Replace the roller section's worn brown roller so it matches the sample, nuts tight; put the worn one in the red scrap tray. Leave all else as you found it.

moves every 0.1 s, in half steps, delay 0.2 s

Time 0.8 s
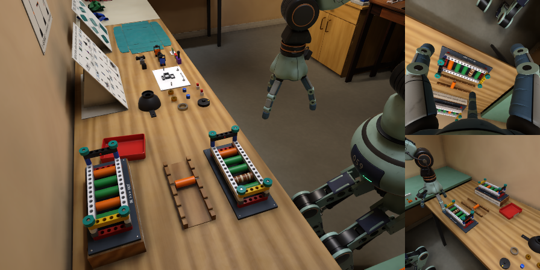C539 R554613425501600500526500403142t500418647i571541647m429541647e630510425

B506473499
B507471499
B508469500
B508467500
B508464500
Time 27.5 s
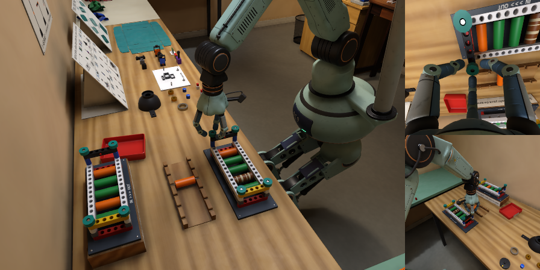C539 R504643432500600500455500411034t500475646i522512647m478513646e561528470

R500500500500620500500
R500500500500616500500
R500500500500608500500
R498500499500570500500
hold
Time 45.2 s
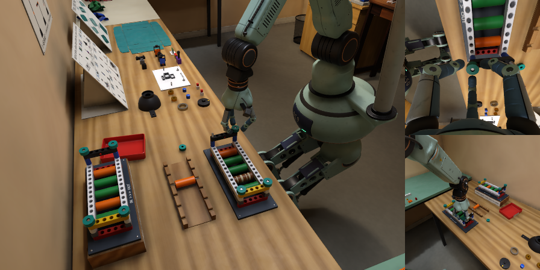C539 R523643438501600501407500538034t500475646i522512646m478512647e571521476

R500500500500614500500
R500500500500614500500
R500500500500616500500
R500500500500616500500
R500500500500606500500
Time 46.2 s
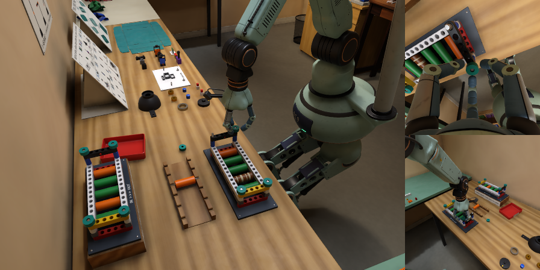C539 R523643438501600500560499580034t500475646i522512646m478512647e571520476

R500500500500494500500
R500500500500494500500i496498500m505497500
R500500500500492500500t500505500i496498500m504498500
R500500500500486500500t500505500i496498500m504498500
R500500500500472500500i496498500m501500500
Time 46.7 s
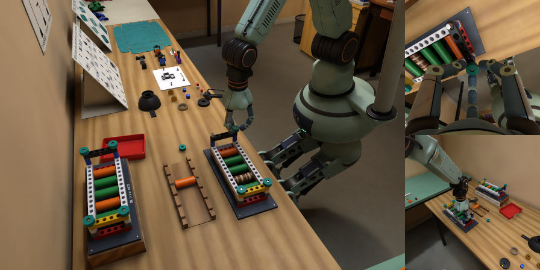C539 R523643438501600500557499582025t500479646i518511646m482510646e571521476

R500500500500438500500t500503499i496497498m505498498
R502500501500406500500t500508495i489493493m513493493
R502500501500388500500t500514492i482488488m520489488
R500500500500386500500t500516492i481488488m521489488
R500498500500388500500m519490489
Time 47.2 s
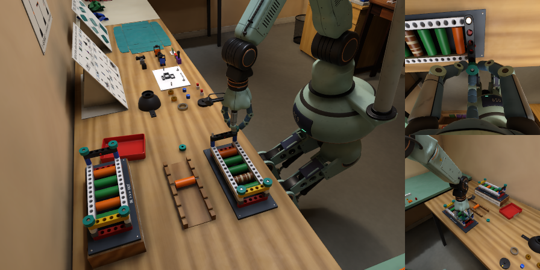C539 R523643438501600500514499599020t500482647i516510647m484509647e571520476

R500498500500384500500
R500498500500386500500m518489489
R500498500500384500500
R500498500500386500500
R500498500500386500500
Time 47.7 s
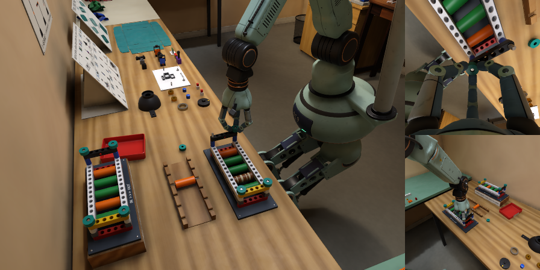C539 R523643438500600501420500559018t500482646i515509646m486509646e571520476

R500498500500384500500
R500498500501386498500
R500498500501386498500
R500498500500386500500
R500498500500386500500i483487489
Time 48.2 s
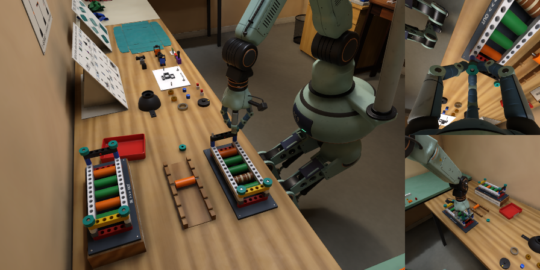C539 R523643438500600501410501457018t500482646i515510646m485509646e571521476

R500498500500386500500
R500498500500384500500
R500498500500386500500
R500498500500386500500
R500498500500386500500
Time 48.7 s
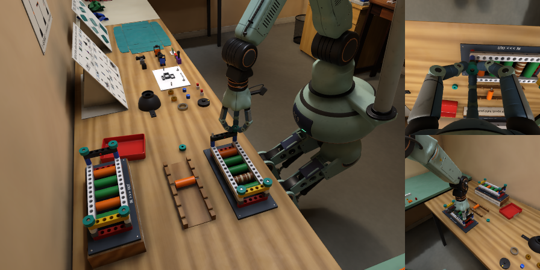C539 R523643438500600501496501400018t500482646i515509646m486509646e571520476

R500498500500386500500
R499498502500384500500m517488489
R499498502500384500500
R500498500500386500500
R500498500500386500500
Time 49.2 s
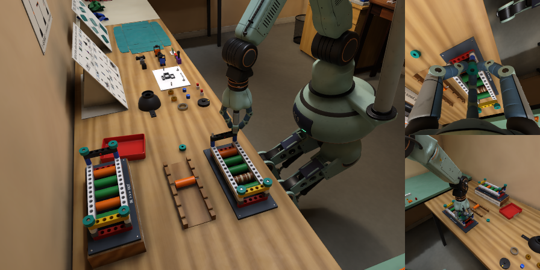C539 R523643438501600500586500449018t500483646i515509646m486509646e571520476

R500498500500394500500
R500498500500432500500
R500500500500476500500
hold
hold
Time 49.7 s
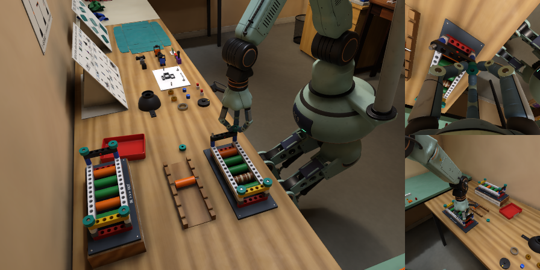C539 R523643438501600501592499539018t500482646i515509646m485509646e571520476

R500498500500502500500t500512494i487490492m513491492
R500498500500506500500t500504498i495496498m505497498
R500500500500514500500t500499500i501501500m499500500
R500500500500528500500t500497500i503502500m497501500
R500500500500564500500t500495500i504503500m496502500
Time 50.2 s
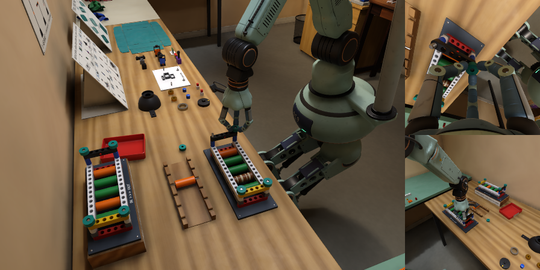C539 R523643438501600501593499537020t500482646i516509646m485509646e571520476

R500500500500598500500t500494500i505503500m494503500
R500500500500612500500t500496500i503502500
R500500500500614500500
R500500500500614500500i501500500
R500500500500616500500
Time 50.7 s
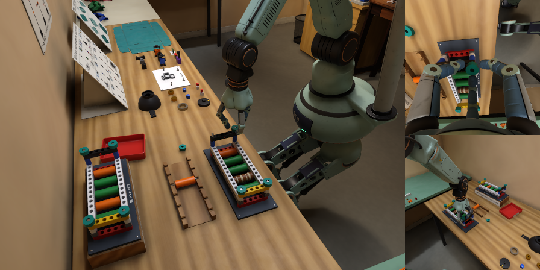C539 R523643438501600500593500463033t500475646i521512646m479512646e571520476

R500500500500616500500
R500500500500616500500
R500500500500614500500
R500500500500614500500
R500500500500614500500
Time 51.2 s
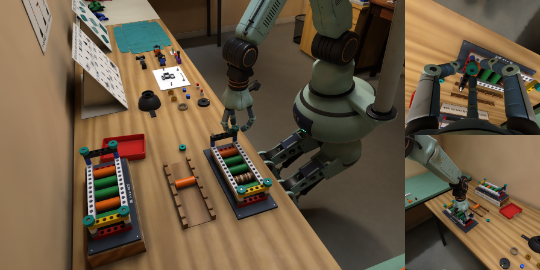C539 R523643438500600500510500400034t500475646i522512646m478513646e572520476

R500500500500614500500
R500500500500616500500
R500500500500614500500
R500500500500614500500
R500500500500612500500
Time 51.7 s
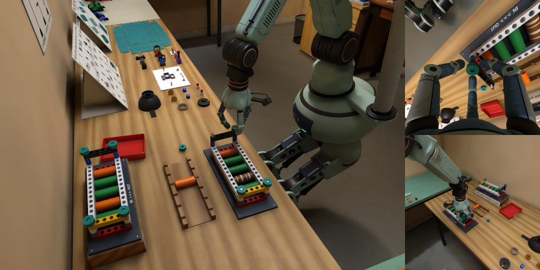C539 R523643438500600501416501445034t500475646i522512646m478513646e572520476

R500500500500614500500
R500500500499614502500
R500500500499614502500
R500500500500614500500
R499500502500616500500
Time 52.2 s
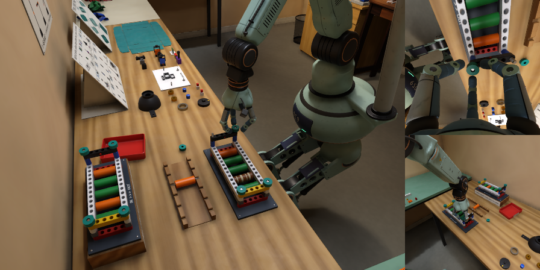C539 R523643438500600501412500548034t500475646i522512646m478513646e571520476

R500500500500612500500
R500500500500614500500
R500500500500614500500
R500500500500616500500
R500500500500606500500
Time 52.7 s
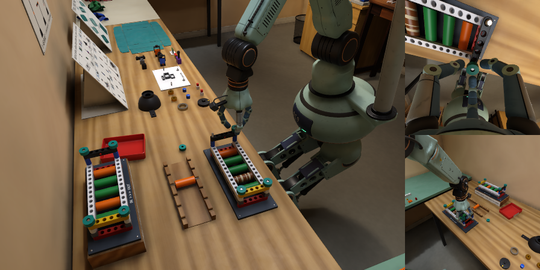C539 R523643438501600501501499600034t500475646i522512646m478513646e571520476

R500500500502568501500
R500500500502524501500
hold
hold
R500500500500496500500t500504500i497498500m504498500
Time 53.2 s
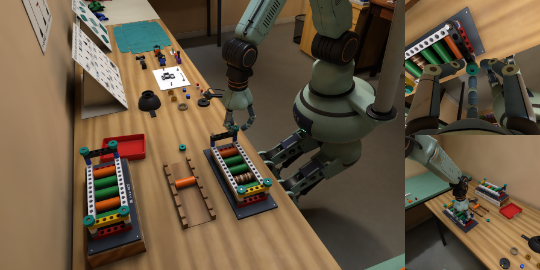C539 R523643438501600501560499580034t500475646i522512646m478513646e571520476

R500500500500494500500
R500500500500494500500t500504500i496498500m504498500
R500500500500492500500t500504500i496498500m504497500
R500500500500486500500t500504500m504497500
R500500500500474500500t500504500i496498500
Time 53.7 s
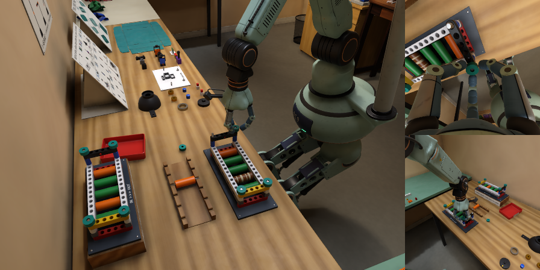C539 R523643438501600501556499583026t500479646i518510646m482511646e571520476

R500500500500438500500t500499500i496498500m499500500
R500500500500404500500t500503498i496497498m505497497
R500500500498390499500t500510495i489492493m513493493
R500500500498384499500t500516493i483488489m520489489
R500498500500384500500t500516492i482487488m519489489
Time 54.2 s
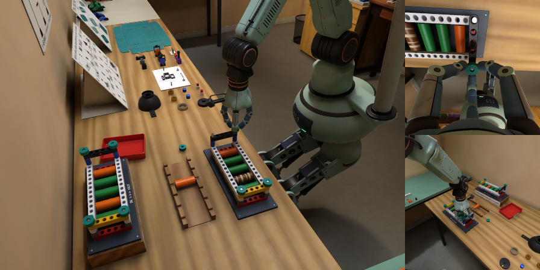C539 R523643438500600501503499600021t500481646i515510647m484509646e571520476

R500498500500384500500i483487489
R500498500500384500500
R500498500500388500500m517489490
R500498500500386500500
R500498500500384500500
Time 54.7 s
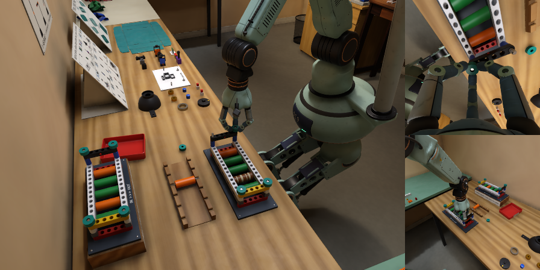C539 R523643438500600501413500550018t500482646i514510646m486509646e571520476

R500498500500386500500
R500498500501386498500
R500498500501386498500i484486489
R500498500500386500500
R502498501500386500500
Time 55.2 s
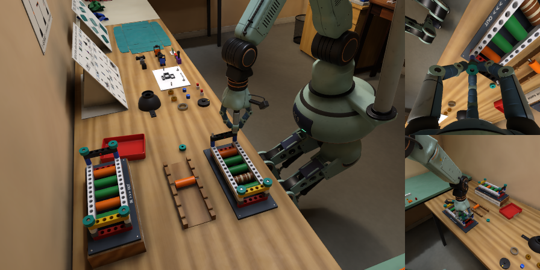C539 R523643438501600501415501447018t500482646i514510646m486508646e571520476

R502498501500386500500
R500498500500384500500
R500498500500384500500
R502498501500388500500
R500498500500386500500
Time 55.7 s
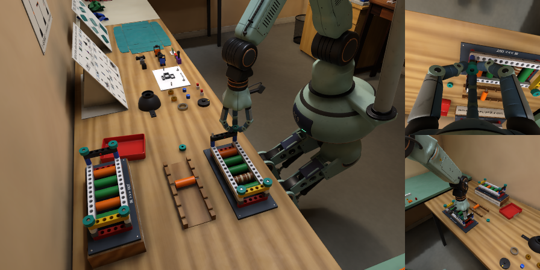C539 R523643438500600500508500400018t500482646i515509646m486509646e571520476

R499498502500384500500i484485489m516488490
R499498502500386500500
R500498500500386500500
R500498500500386500500
R499498502500384500500
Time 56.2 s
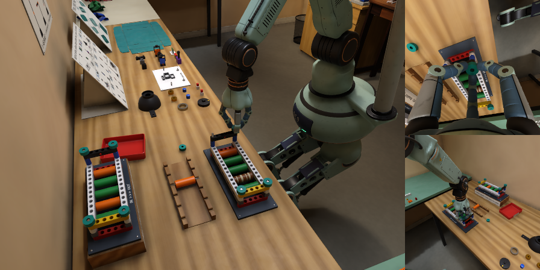C539 R523643438501600500591499459018t500482646i515509646m486508646e571520476

R499498502500392500500
R500498500500434500500
R500498500499474502500
Rt500513494i487487491m512490493
Rt500511495i490488493m509492495
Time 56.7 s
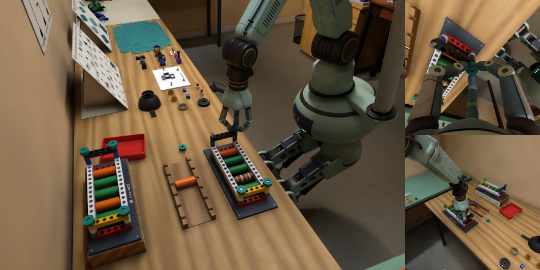C539 R523643438501600501591499541018t500482646i515509646m486508646e571520476

Rt500509496i491491494m508493496
R498500499500504500500t500503499i497497499m503498499
R498500499500506500500t500499500i501501500m500501500
R498498499500514500500t500497500i502501500m498501500
R500500500500528500500t500495500i504502500m496502500
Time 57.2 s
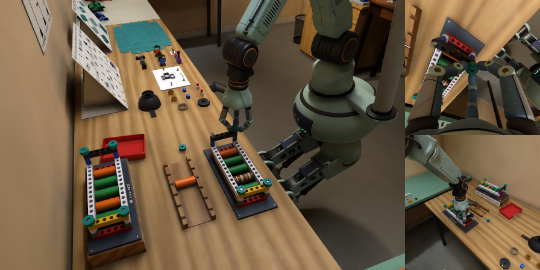C539 R523643438500600500592500540020t500481646i516509646m485509646e572520476

R500500500500560500500
R500500500500594500500t500498500
R500500500500608500500i502501500m497501500
R500500500500608500500t500499500
R500500500500610500500m498501500
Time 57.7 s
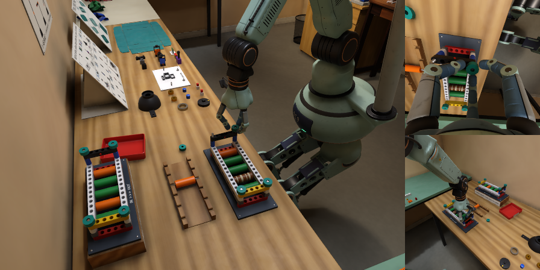C539 R523643438500600500599500486029t500476646i520511646m481511646e572520476

R500500500500610500500i501501500
R500500500500610500500m499501500
R500500500500608500500
R500500500500610500500m499500500
R499500502498610499500
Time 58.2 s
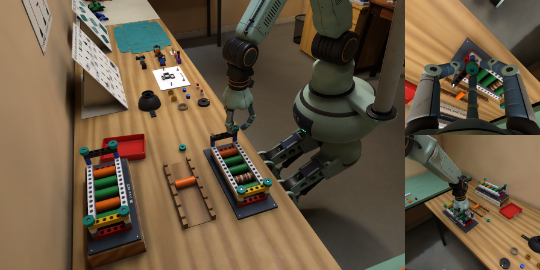C539 R523643438500600501538501407033t500475646i521513646m479512646e572520476

R499500502498610499500
R500500500500608500500
R501500498500608500500
R500500500500610500500
R500500500500610500500
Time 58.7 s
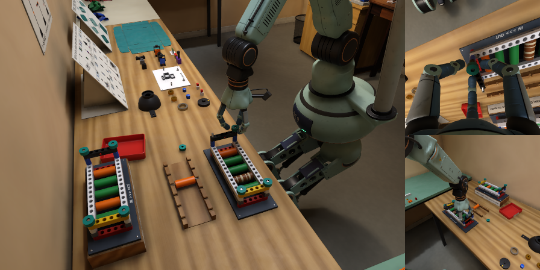C539 R523643438500600501439501421033t500475646i521513646m478512646e572520476

R500500500500602500500
R500500500500566500500
R500500500500522500500
hold
hold
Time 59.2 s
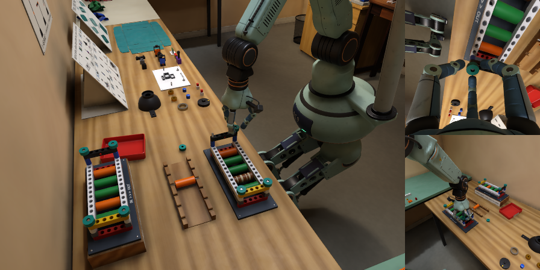C539 R523643438501600501401501489033t500475646i521513646m478512646e572520476

R500500500500496500500t500504500i496497500m504498500
R500500500500494500500
R500500500500494500500t500504500m504498500
R500500500500492500500t500504500i496498500m504498500
R500500500500486500500t500504500i496498500m504498500
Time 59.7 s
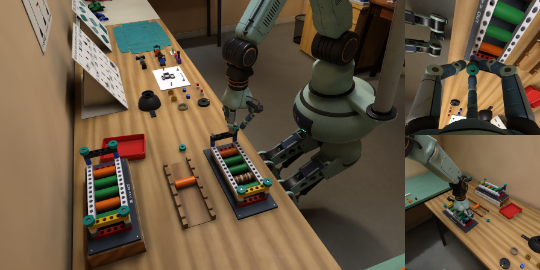C539 R523643438501600501401501487027t500479646i518511647m481511647e572520476

R499500502500474500500t500504500i496498500m504498500
R499500502500440500500t500502499i497498498m504498498
R498500499500408500500t500508496i489493494m511494494
R498502499500394500500t500513493i483489489m517491490
R498500499500392500500t500515492i480488487m520490488
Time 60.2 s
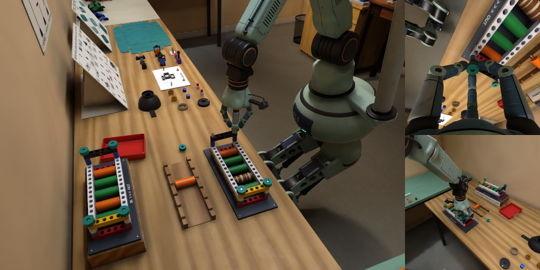C539 R523643438500600501412501453021t500482647i516510647m483509647e572520476

R498500499500390500500i481488488m520491489
R498500499500390500500
R498498499500390500500m519492490
R498498499500390500500
R497498498500390500500
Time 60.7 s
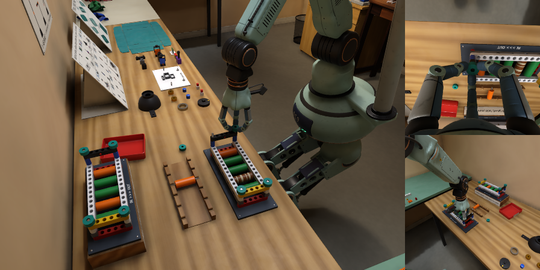C539 R523643438500600500495500400018t500483646i515509646m485507646e571520476

R498498496500392500500
R499498497500390500500
R499498497500392500500
R499498497500390500500
R499498497500390500500
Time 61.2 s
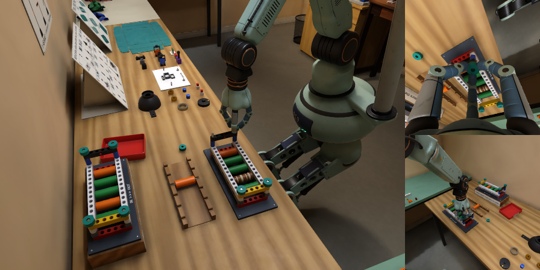C539 R522643438501600500583500444018t500483645i516509646m486508646e571521476

R501498498500390500500
R501496498500396500500
R500498500500438500500
R498498499499478502500
hold
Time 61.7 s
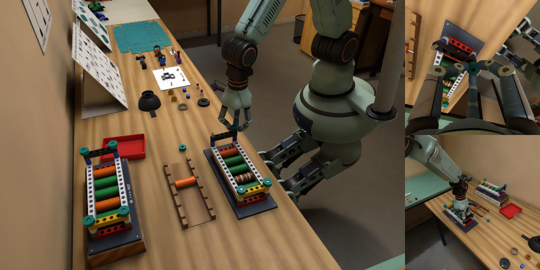C539 R523642437501600501593499537018t500483645i517509646m486509645e572520476

hold
R498486499
R498474499500504500500
R495468504500514500500
R491474511500530500500t501511495i481490490m514493492
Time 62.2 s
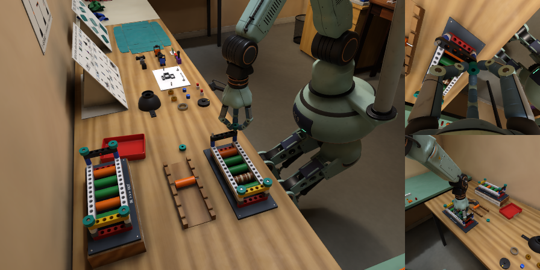C539 R522640437500600501591500541018t500483645i517509646m486509646e572520476

R482490520500554500500t501508496i484492492m511495494
R474508525500576500500
R471524530500586500500t501509496i483491491m513494494
R471534530500586500500t501511495i481490489m515493492
R471542530500584500500t501513494i479489488m517492491
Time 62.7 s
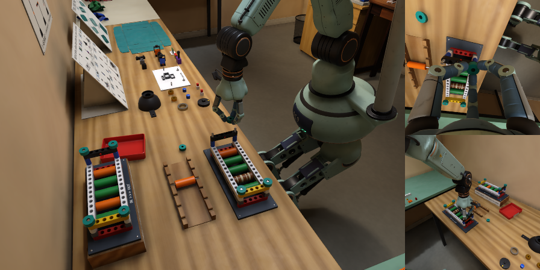C539 R518637442500600500600500495019t500483645i517509646m486509646e573519478

R472546528500584500500t501514494i478489487m518491490
R475552527500582500500t501513494
R475558527502578501500t501513494
R476562526502570501500
R479564520500560500500
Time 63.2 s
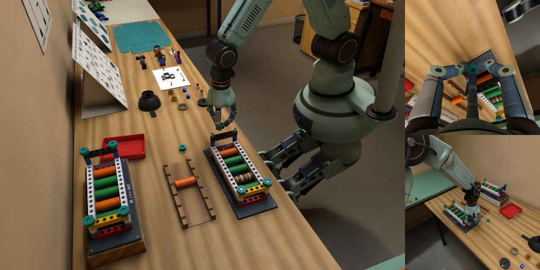C539 R511650450501600500567500425018t500484645i516509646m486509646e564524477

R488560514499540502500
R494550506499520502500
R499532502
R499518502t501508496i484491491m511495494
Rt501508496
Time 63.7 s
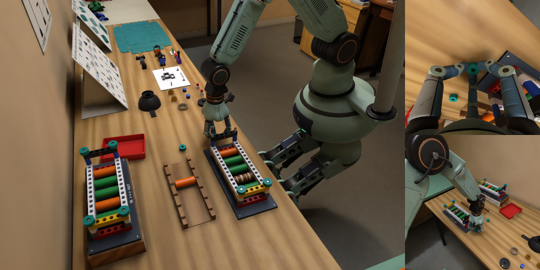C539 R507665453501600500533500405018t500484645i516509646m486509646e553533475

R500502500t501508496i483491491
Rt501510495i482490490m514493493
Rt501509496i482491491m513494494
Rt501508497i486493493m511495495
R500500500t500503499i495497498m504498499
Rt500499500i501500500m499501500
R500498500t500497500i503502500m497502500
R500496500t500495500i504502500m496503500
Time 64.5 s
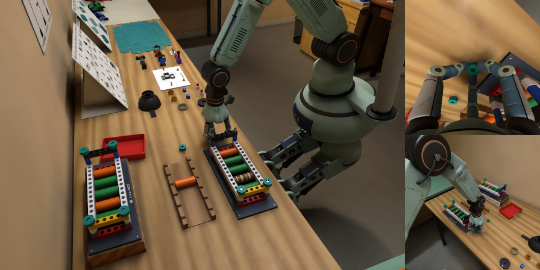C539 R507666453501600500533500406020t500483646i517509646m485509646e552534474

Rt500492500i506504500m493504500
hold
Ri503502500
hold
R500496500i499500500m500499500
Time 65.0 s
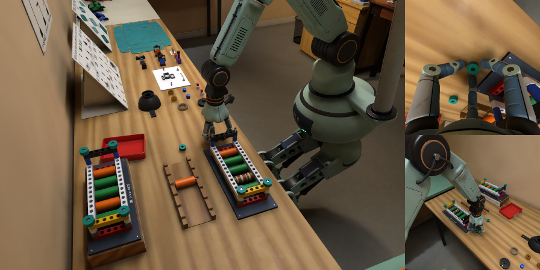C539 R507666453501600500533500406036t500474646i523513646m478513646e552534474

R500482500t500503499i495497498m505497498
R501462498t500499500i500500501m499500500
R505436487t500504499i495497498m505497498
R510418471t500498501i502501501m498501501
R515412453t500499501
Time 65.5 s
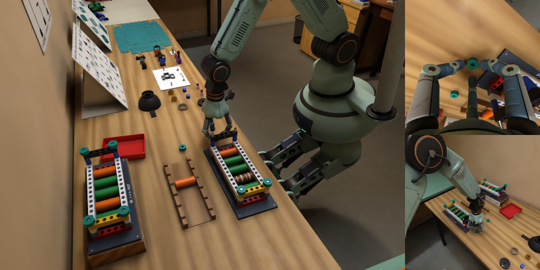C539 R507660453501600500533500406034t500474646i521512646m479512645e555531475

R520414440m497502502
R524428433
R523444435
R517472450
R511500469
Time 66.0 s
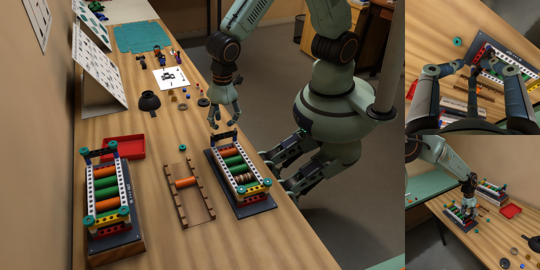C539 R512638439500600500533500406036t500473646i522513646m477513647e568522476

R506520485
R500528496
R500520500
hold
hold
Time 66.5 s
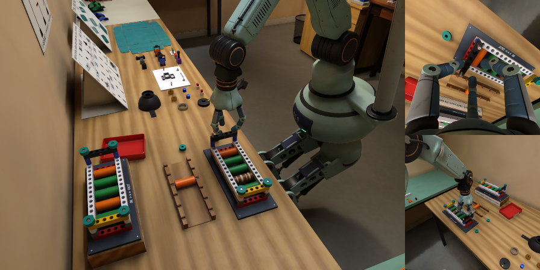C539 R514640433501600500533500406037t500473646i523513646m477513647e568523473

hold
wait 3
R500514500
R499526502
R499530502
R499526502
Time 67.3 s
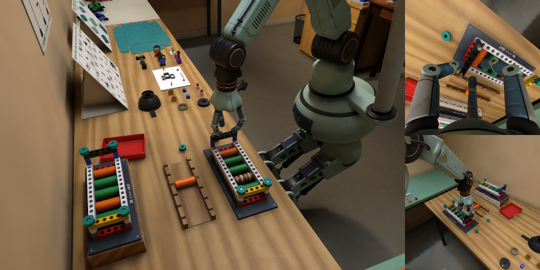C539 R514641433500600500533500406037t500473646i523513646m477513647e567524473

R497518505
R497510510
R496504511
R496502511
R498500508
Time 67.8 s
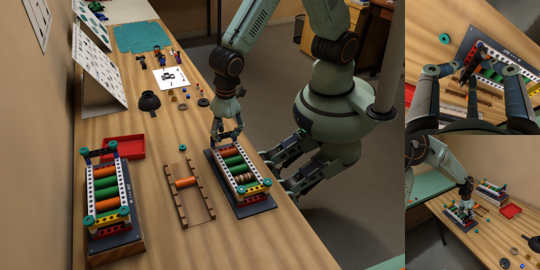C539 R514647434501600500533500406037t500473646i523513646m477513647e564526471

hold
Ri500497500m500497499
Ri500496500m500496499
Rt500508501
Rt500509500
Rt500510499
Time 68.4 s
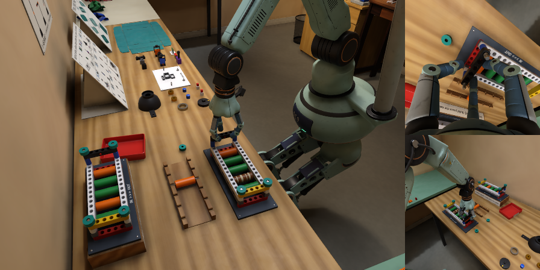C539 R513647435501600500533500406039t500473647i523516647m477516647e564526472

Rt500513497
Rt500512497
Rt500512496
Rt500512496
hold
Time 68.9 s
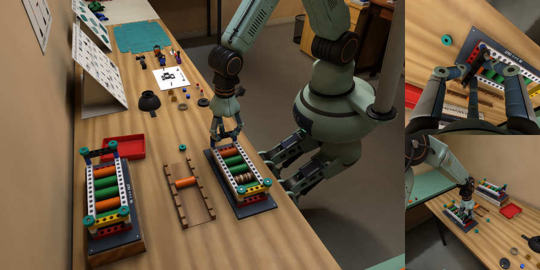C539 R513647435501600500533500406028t500489645i523516647m477516647e564526472

hold
Rt500515492
hold
hold
R500486500t500513493i500493499m500493499
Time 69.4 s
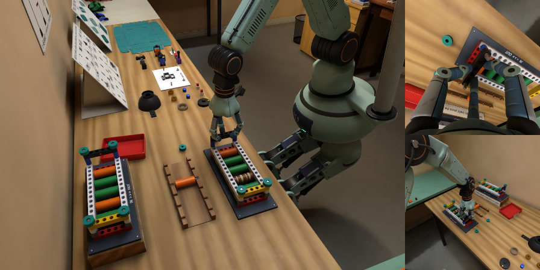C539 R513647436501600500533500406028t500492645i523518647m477518647e564526472

R501472498
R501462498
R498458499
R499458502
R499464511
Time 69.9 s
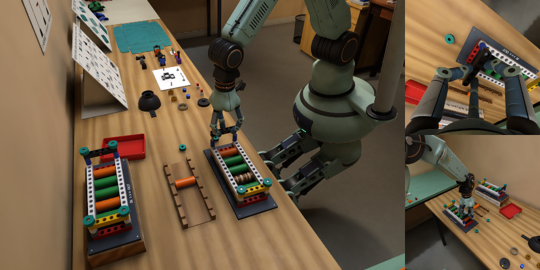C539 R513641436501600500533500406028t500493645i523519647m477519647e566524474

R495486536
R493510565
R490532582
R491546589
R491558589
